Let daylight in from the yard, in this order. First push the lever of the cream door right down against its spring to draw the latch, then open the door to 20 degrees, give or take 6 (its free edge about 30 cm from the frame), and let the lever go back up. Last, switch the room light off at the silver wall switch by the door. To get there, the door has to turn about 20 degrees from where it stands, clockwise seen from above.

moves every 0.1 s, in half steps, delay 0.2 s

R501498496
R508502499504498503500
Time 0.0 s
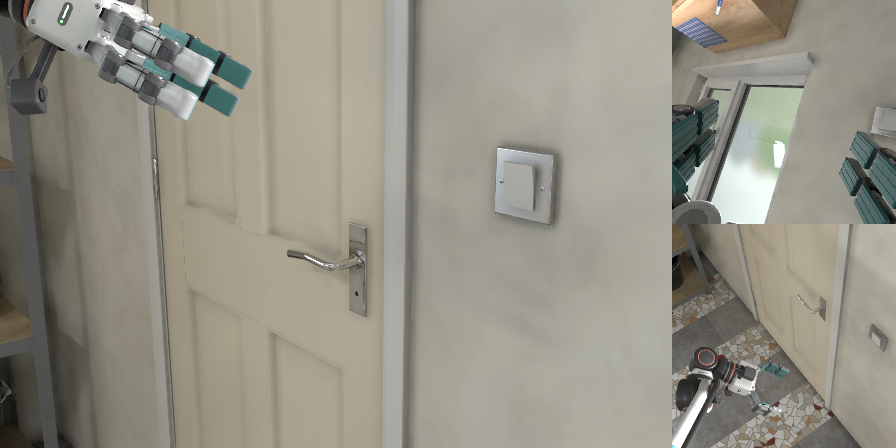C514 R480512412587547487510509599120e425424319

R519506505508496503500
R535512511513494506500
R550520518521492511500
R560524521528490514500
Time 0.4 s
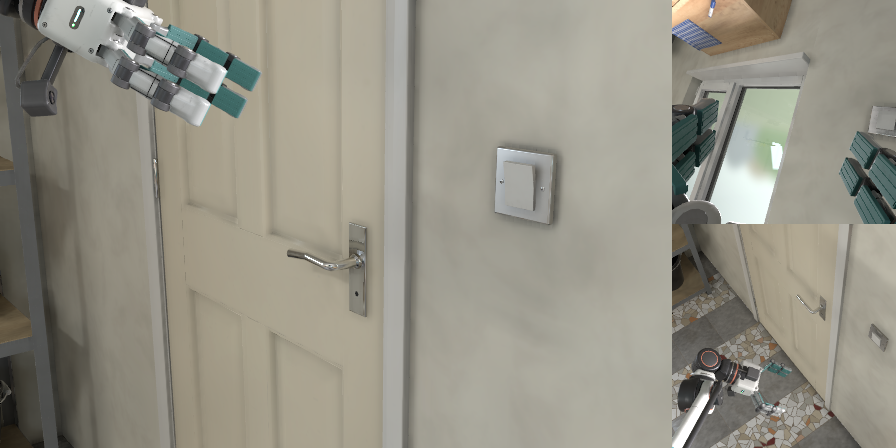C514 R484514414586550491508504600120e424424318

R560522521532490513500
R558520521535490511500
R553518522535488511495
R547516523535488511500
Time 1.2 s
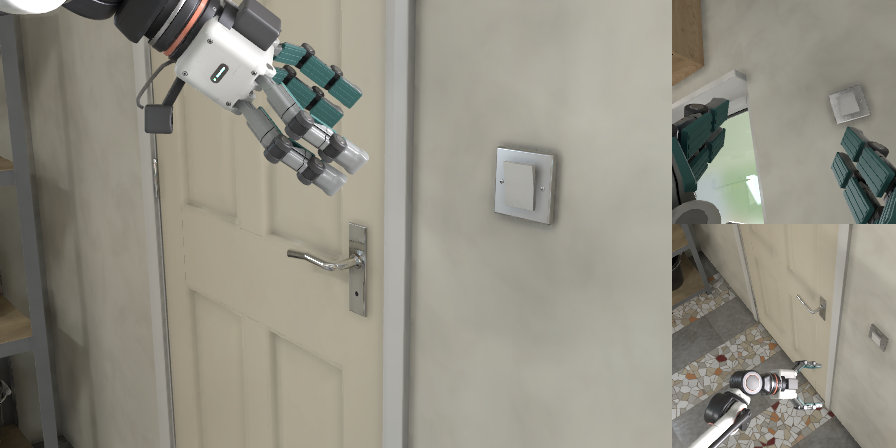C514 R507524426575559531496457590106e417425317

R519526560535492511489
R509534574532494515500
R497540587526494516493
R486544591520496517500
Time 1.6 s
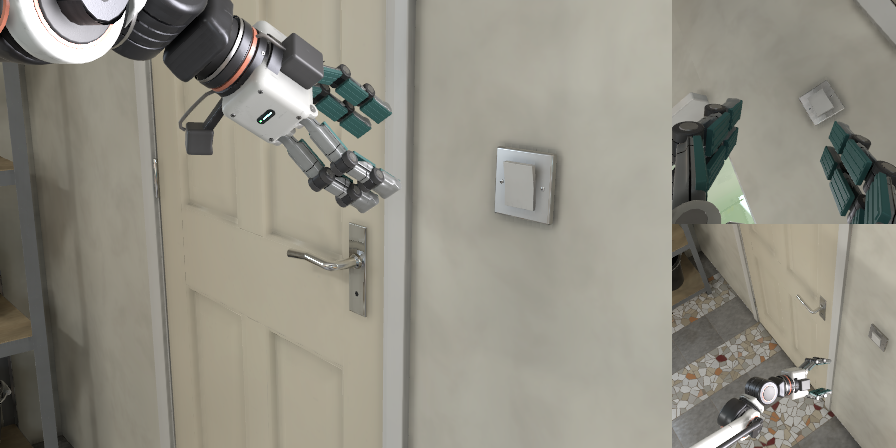C514 R511530439568554550496435576086e424423332

R480546590514498516495
R474546589510498516500
R470544589508500515495
R466544588507502517500
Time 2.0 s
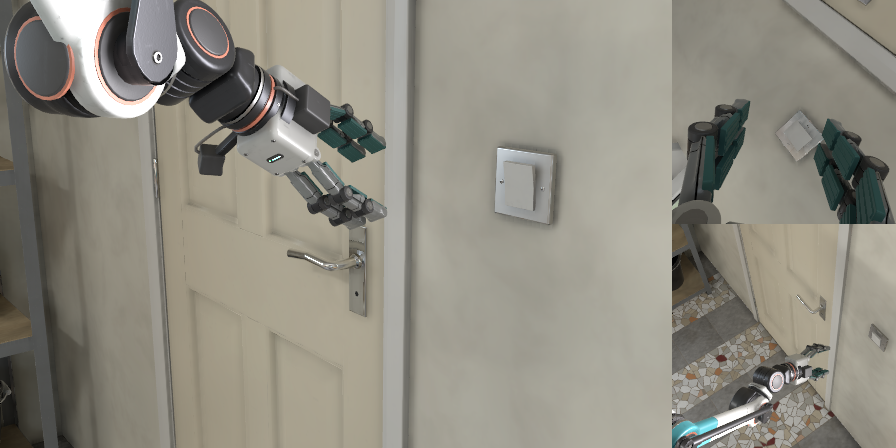C514 R507541460561555558503426567075e435425354

R465544586508504515496
R465542586506504515500
R463542585506506515495
R461542585506508513500
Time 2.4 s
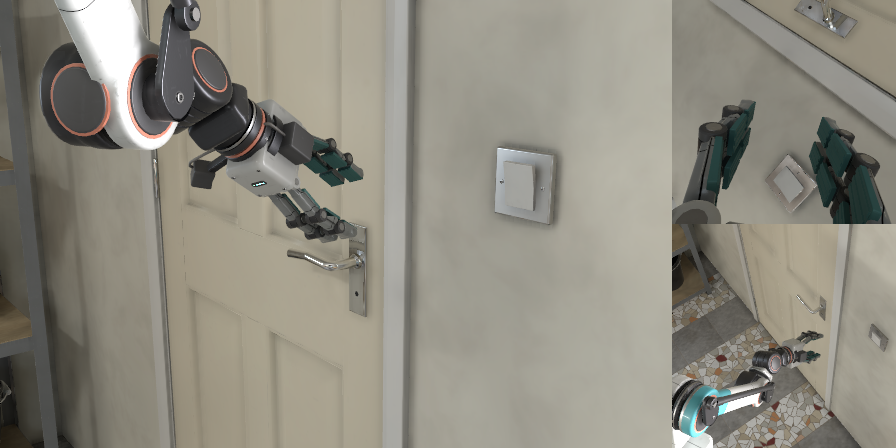C514 R500551480556558559513424563065e439431373

R459540585506508511500
R457538585508508511500
R457538585508510511500
R457536585509510509500
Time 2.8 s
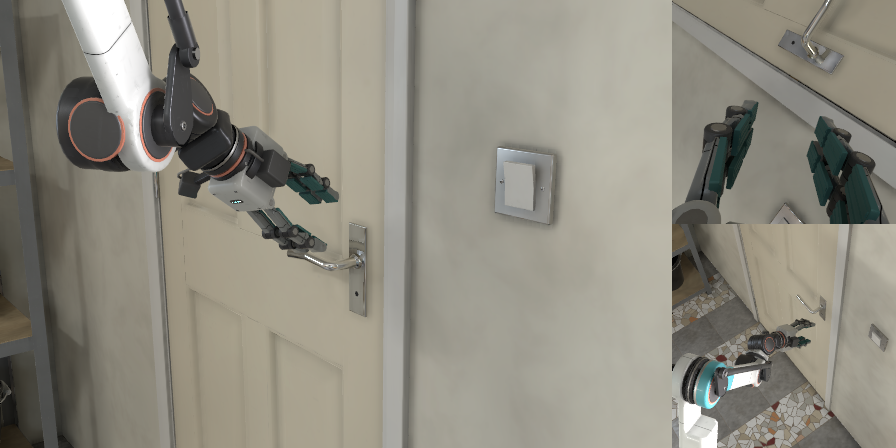C514 R491561499555560558525422558060e439440390

R457534585509510509497
R459532585511512508500
R461532585511512508500
R465530584511510506500
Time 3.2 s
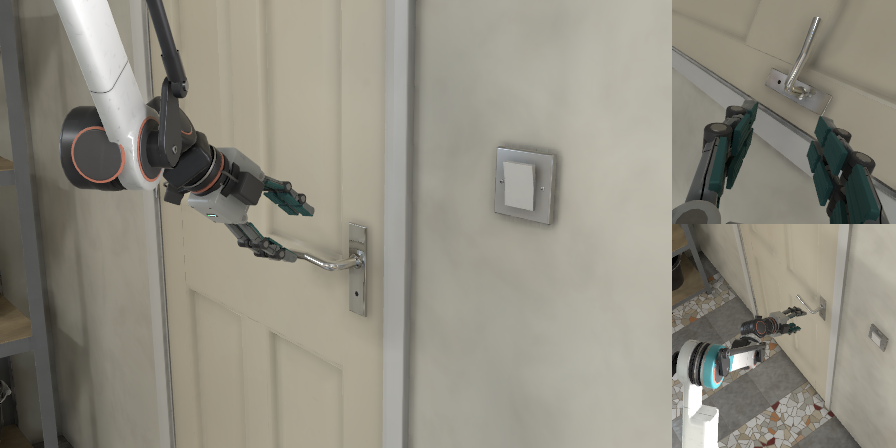C514 R481570519556560557535420549057e435451405

R476528575509508505500
R487522559508506503500
R498516538
R501508518502500500500
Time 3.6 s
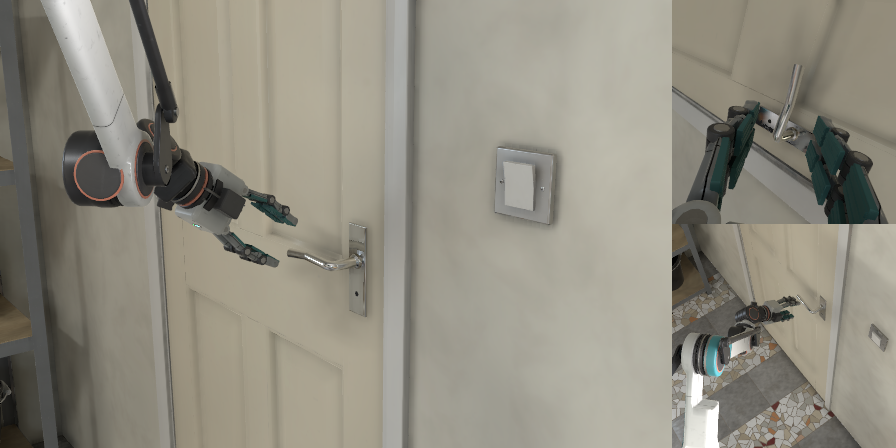C514 R476577536558558557541419541057e432463416

hold
hold
hold
hold
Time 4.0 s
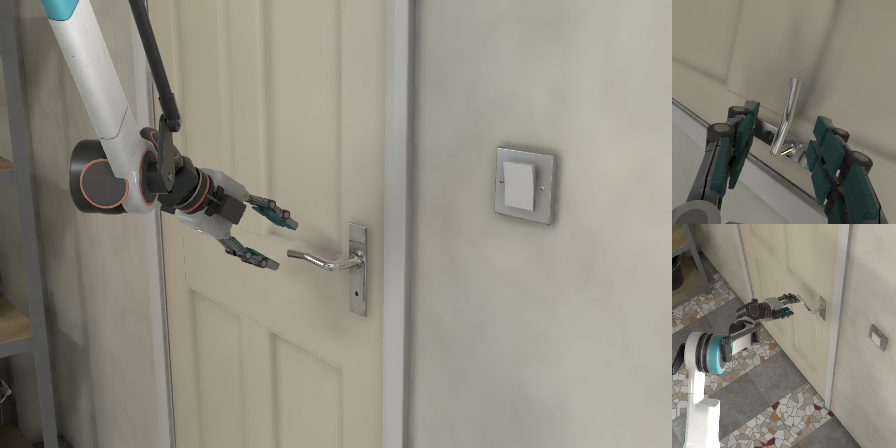C514 R476578539558558558541418540057e432465418

hold
hold
R503494496
R503492494
R503494496
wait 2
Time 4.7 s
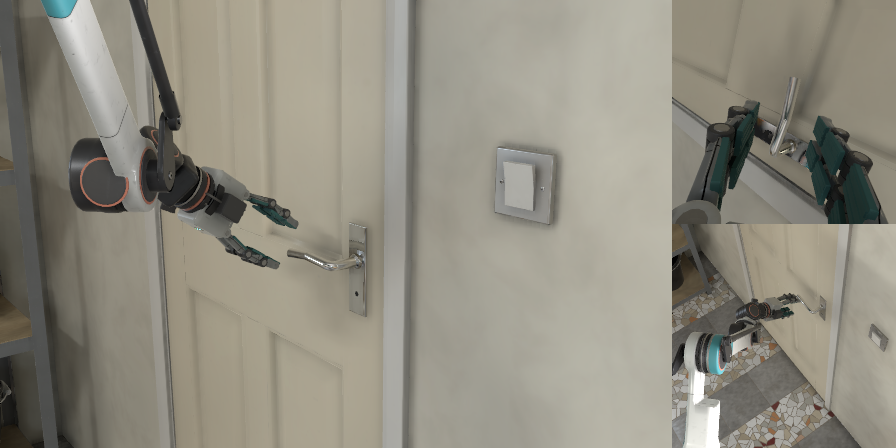C514 R476578539558558558541418541057e432465418

R507504509500500500486
R515512522
R527524538
R535530548
R536530544
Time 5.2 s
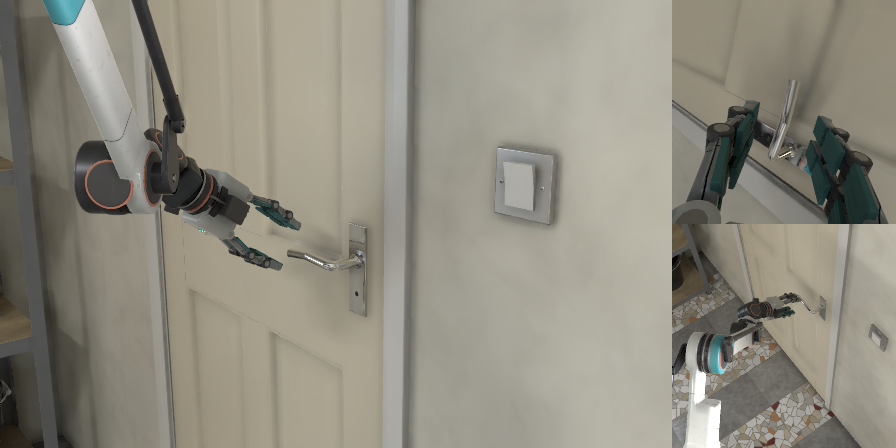C514 R478580543558558557541418541048e434470421

R531526535
R523520524
R518512515502500500460
R511504506502500500460
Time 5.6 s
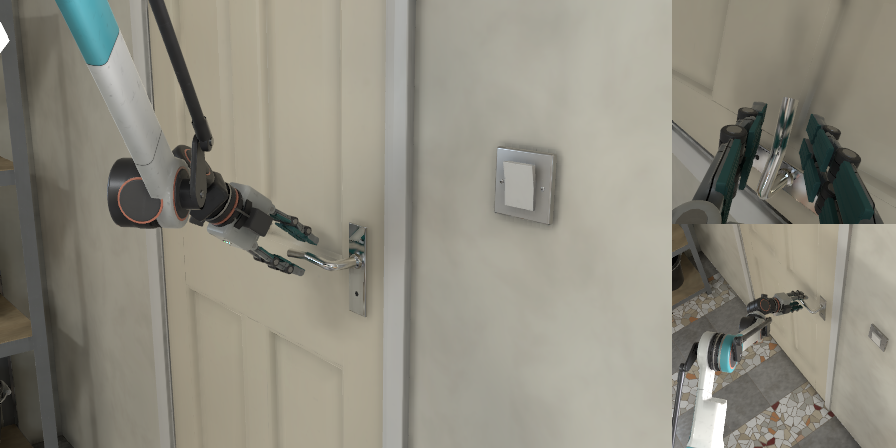C514 R485587552558558557541418541043e437480426

R504500501500500500460
R500498498500500500460
hold
hold
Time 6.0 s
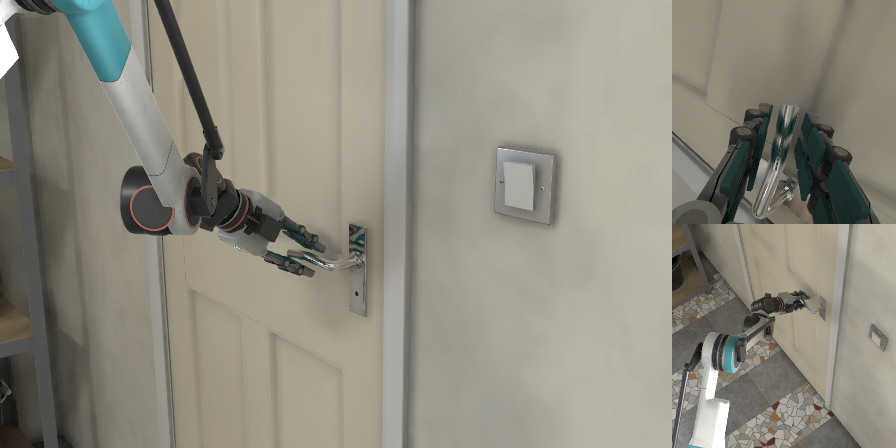C514 R487590554558558557541418541015e438482427

R502494498
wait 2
R502498498496500497500
R502502498491500493500
R503512496482500485500
R505520495475500480500
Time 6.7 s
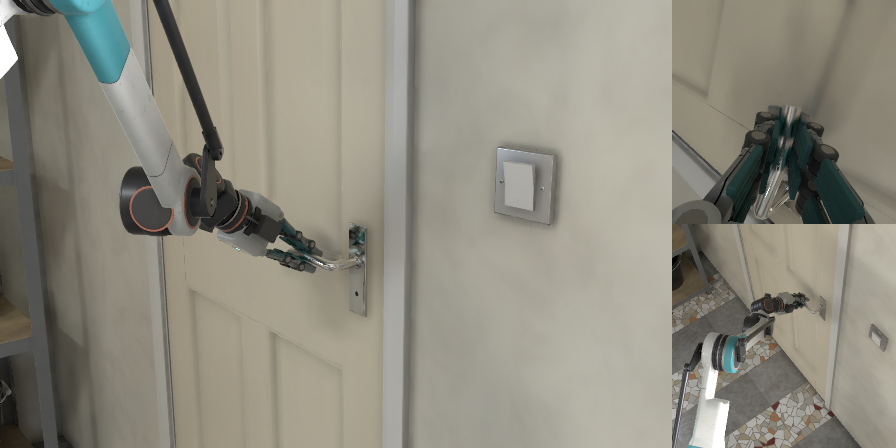C514 R487590554559558556540418542015e438482428

R505522493471500477500
R507524491467500477500
R508526489467500475500
R510526487467500475500
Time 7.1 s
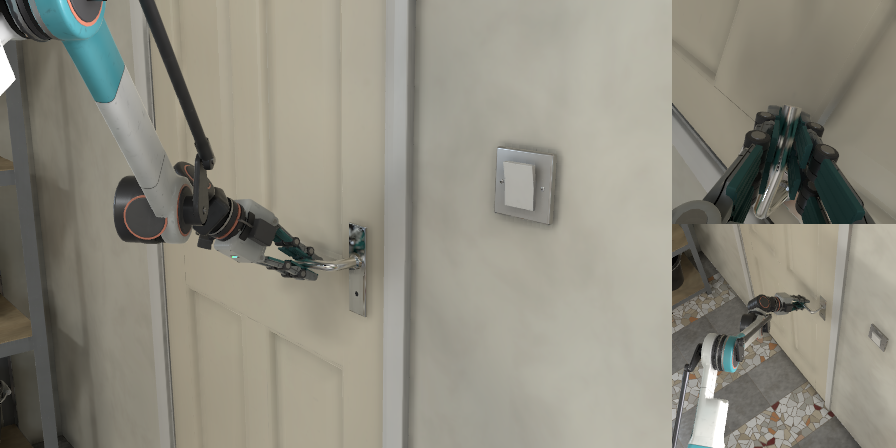C514 R487595553568557545527422557015e435490431

R512526486467500475500
R515526484467500477500
R515524482469500479500
R515520482474500482500
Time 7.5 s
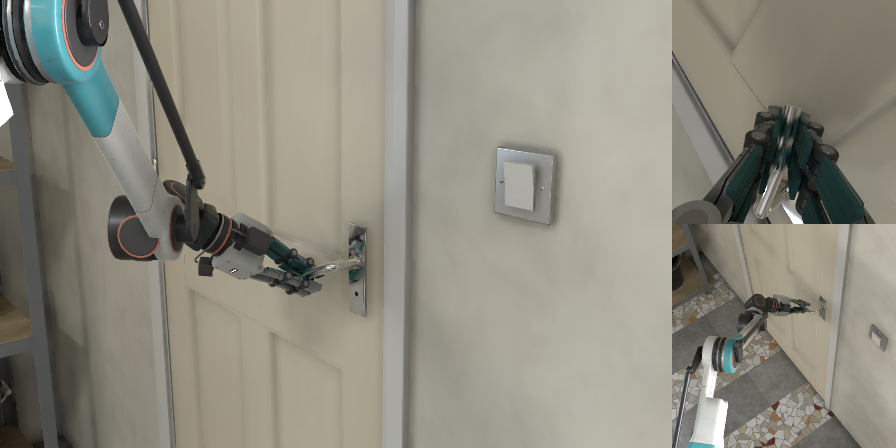C514 R489600552578553533514433573015e433500435

R515516484480500487500
R514512486485500492500
hold
hold
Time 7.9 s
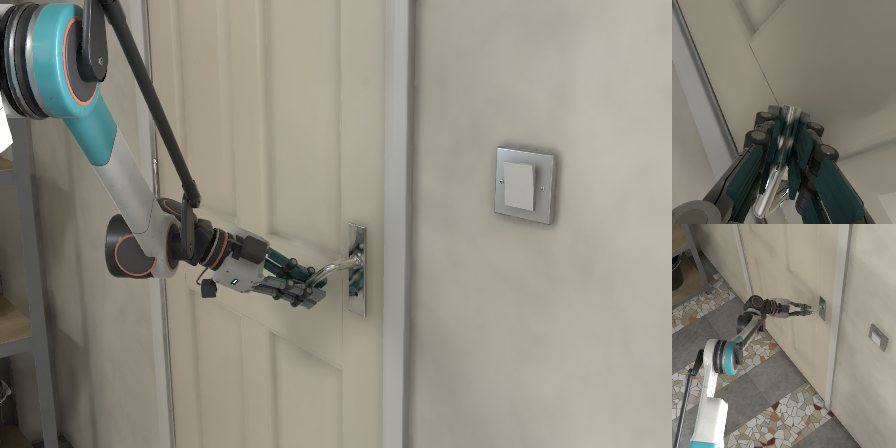C514 R490603550584548527507441581015e432506436

hold
R500506484492502499500
R489506476492504499500
R475506466492508499500
R462506458492510499500
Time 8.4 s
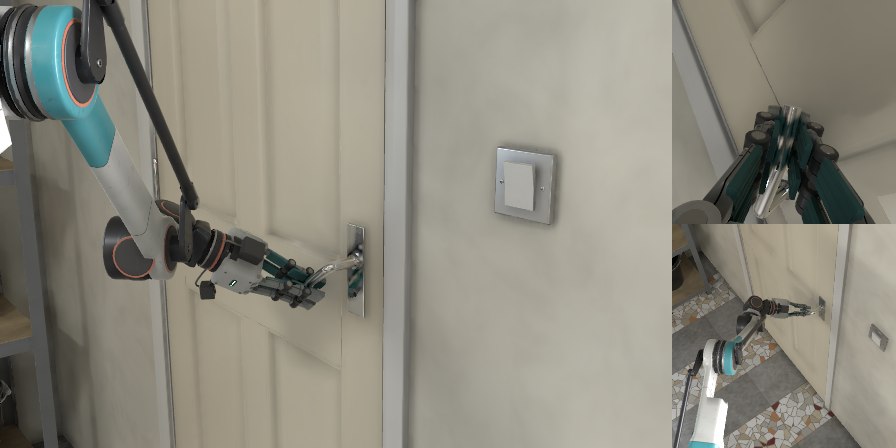C514 R488603549584548526508441580015e430506436

R449506452492514501500
R439506448492516501500
R431506447492516501500
R427506448492516501500
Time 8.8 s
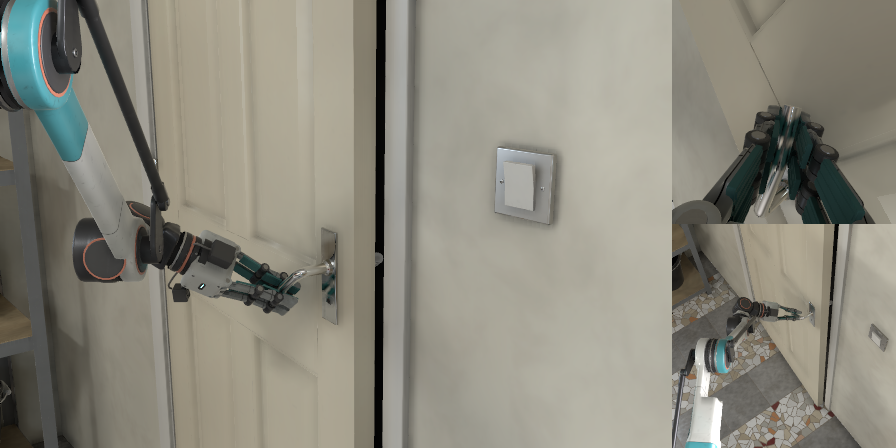C514 R475603541586548518516441579015e423503436

R427506450492516501500
R426506452492516501500
R426506456492514501500
R429506459492514501500
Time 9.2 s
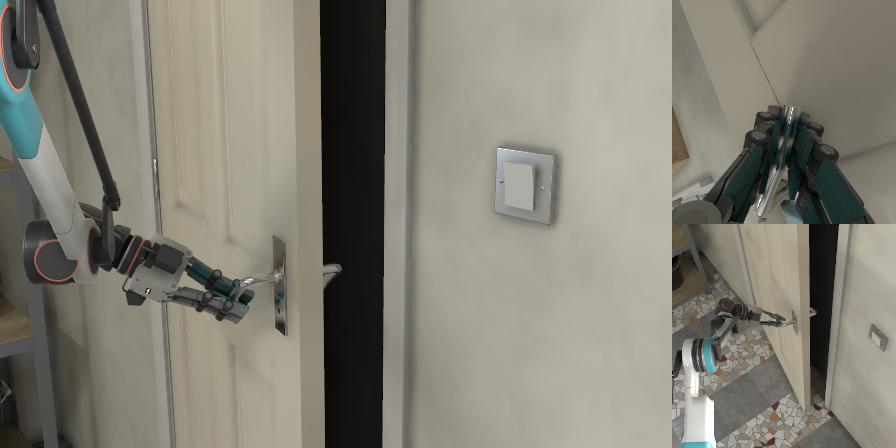C514 R457603532587548507526441577015e413503435

R439506464492512501500
R452506470493510503500
R469506477493506503500
R485506481493504503500
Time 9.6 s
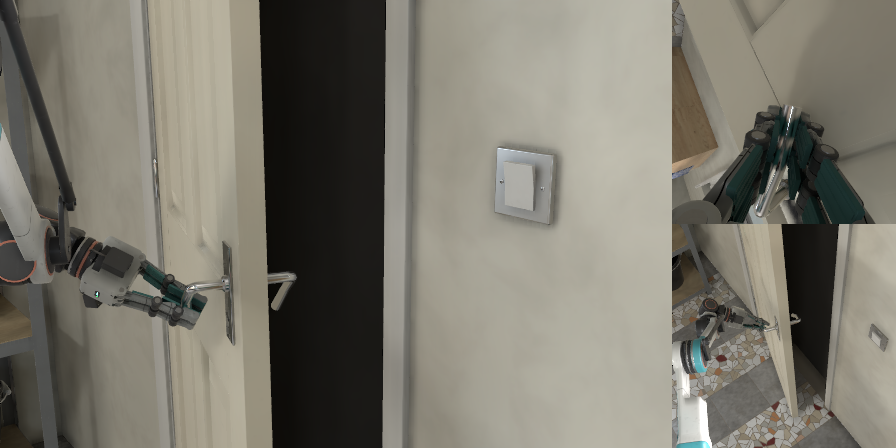C514 R442603527588548499533441574015e405505434

R496504487497502504500
R501500494503500507500
R502492500513500508500
R501484506521500509500
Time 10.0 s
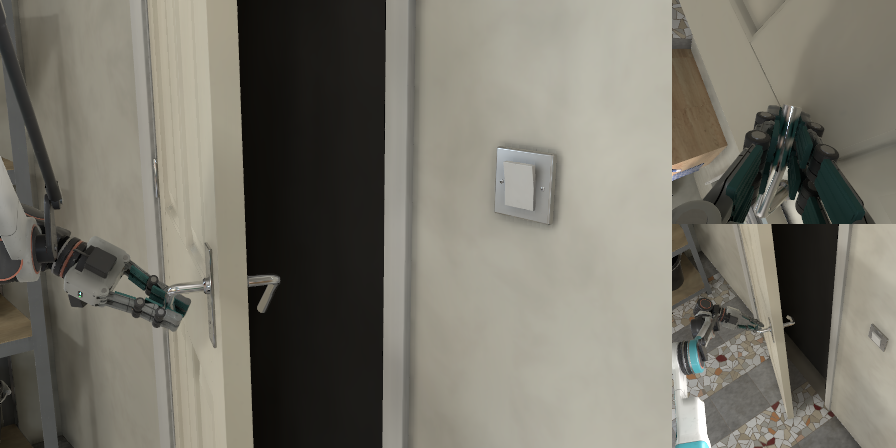C514 R439603526587549498535440572015e404504434

R499480508525500512500
R499478508526500512500
R497476506526498512500
R497476506528498512500
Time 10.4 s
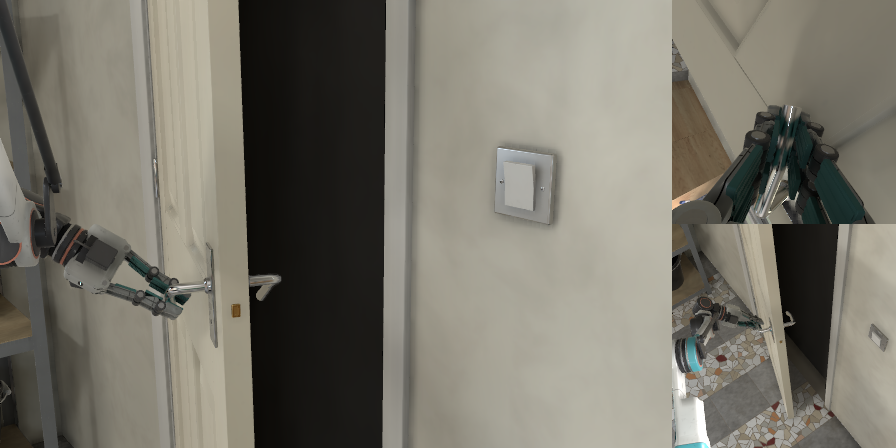C514 R438599529583555509540429558015e405495431

R497476504527498510500
R497476504525498510500
R498478502521498509500
R498482500517498507500
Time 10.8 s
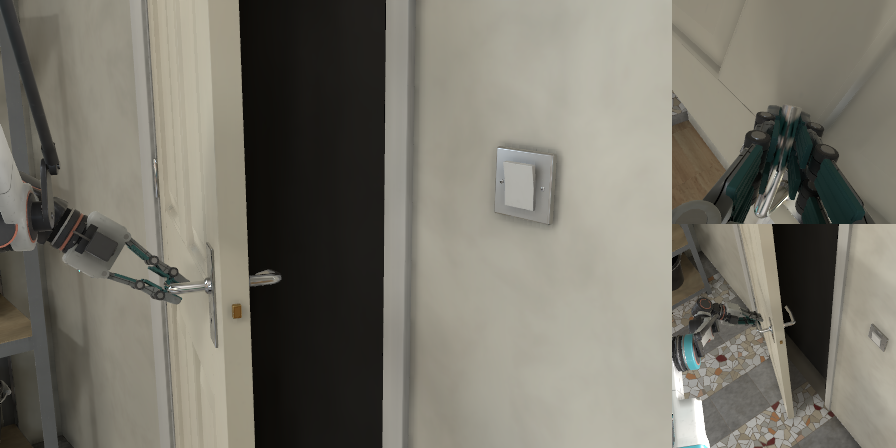C514 R438594531578558523547421540015e406485428

R498486500511498506500
R500490500508498503531
R500492500504498503500
R500492500
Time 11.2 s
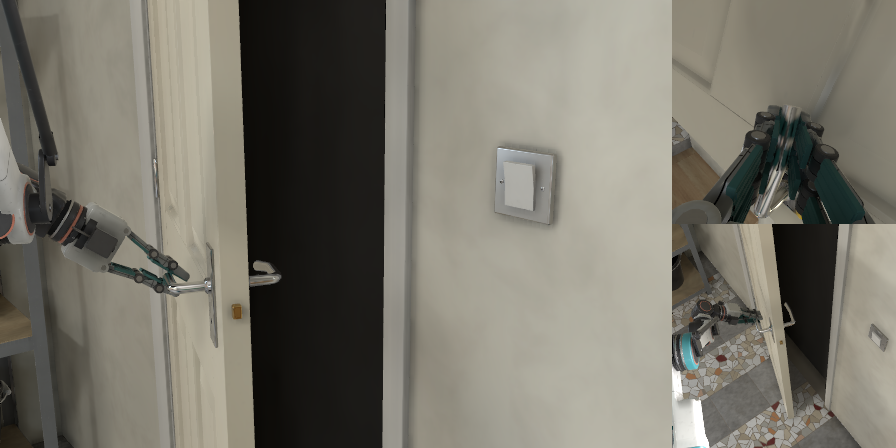C514 R438591531576558530550419530015e407481426

R500494498498498500500
hold
R501494496500500500500
hold
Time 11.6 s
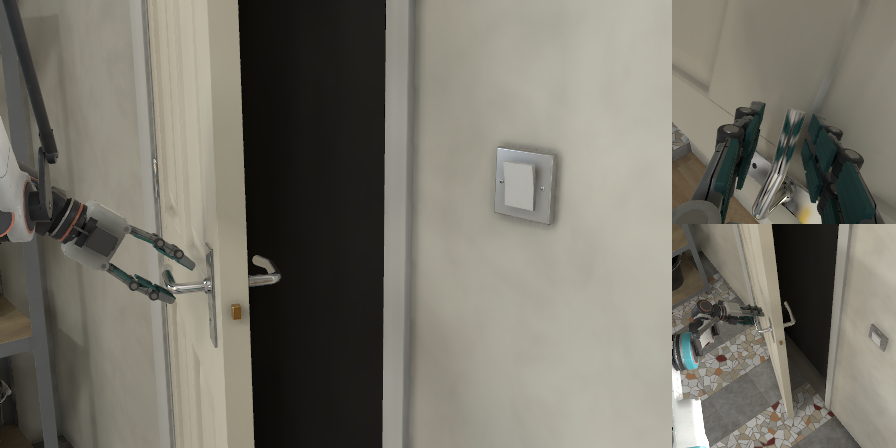C514 R437590532575558531550419530046e407480425

hold
hold
R489488492
R476478484
R464464470
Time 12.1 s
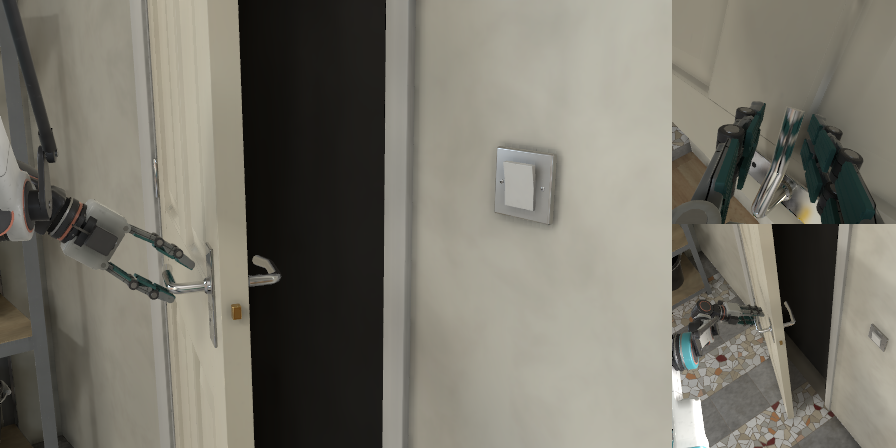C514 R437590531575558531550419530046e407479425

R460456456
R474454431500500502500
R495456412500500502493
R518458406
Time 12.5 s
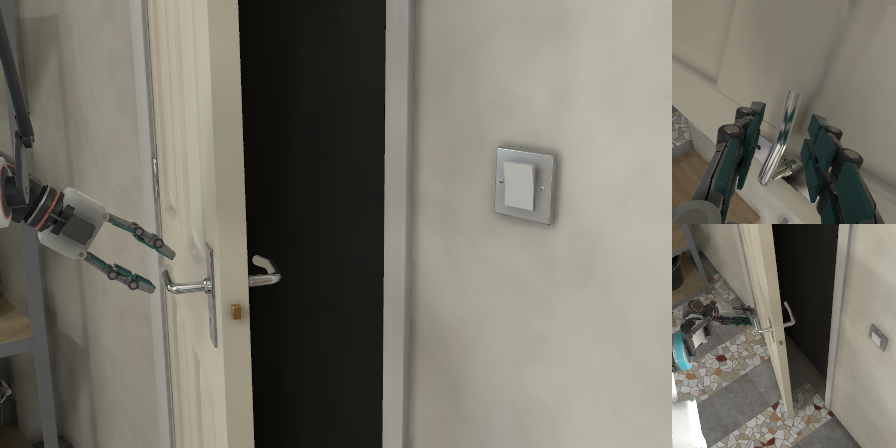C514 R429582524575558531550419530046e403469418

R530460407500500502486
R542464411
R551464415502500500492
R561464420
